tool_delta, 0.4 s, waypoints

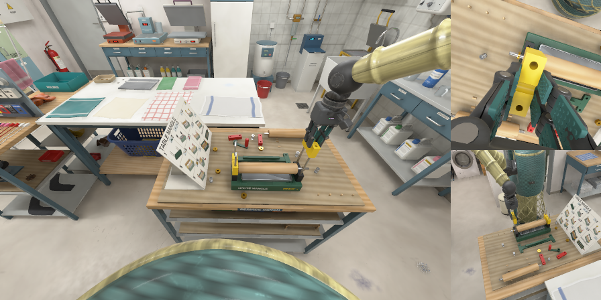R 332 405 455, 0 100 1, -100 0 1, 24. Base. Camera 685, 0 71 70, 100 0 0

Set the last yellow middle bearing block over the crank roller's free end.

R500500510500500500483 B500500500
